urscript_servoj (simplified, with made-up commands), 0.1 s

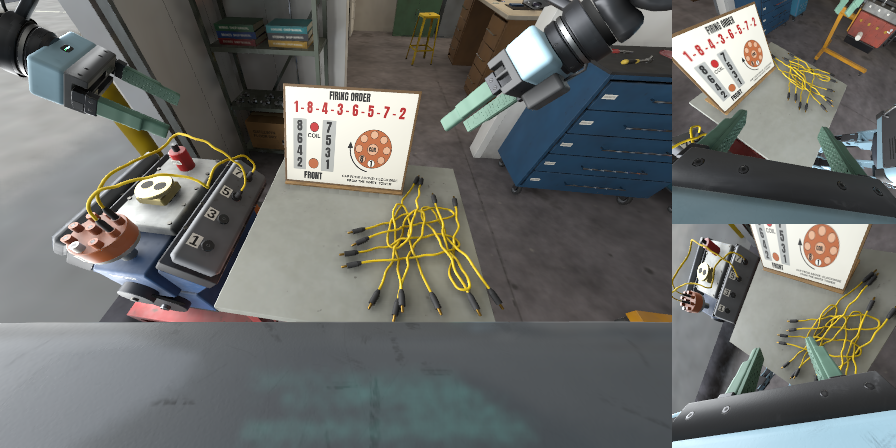R joints 129 57 -94 107 114 -71 24, 471 -206 1230, 27 46 -84, 49 -82 -29, 60. L joints 88 61 -46 95 118 -83 -38, 486 277 1241, 21 -74 -64, -96 -26 0, 99. Torso joints 497. Base. Head 0 52. Camera 116 -1 1415, 62 0 -79, 0 -100 0
right: servoj([2.2503, 1.0030, -1.6453, 1.8696, 1.9849, -1.2332, 0.4270])
right: rq_move(116)
left: servoj([1.5326, 1.0732, -0.7943, 1.6593, 2.0645, -1.4448, -0.6585])
left: rq_move(25)
set_torso([0.497])
set_base([0.000, 0.000, 0.0000])
set_head([-0.0009, 0.9065])

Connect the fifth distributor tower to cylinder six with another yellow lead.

right: servoj([2.2498, 1.0016, -1.6457, 1.8681, 1.9848, -1.2333, 0.4267])
left: servoj([1.5325, 1.0728, -0.7945, 1.6580, 2.0641, -1.4448, -0.6593])
set_base([-0.005, -0.032, -0.0267])
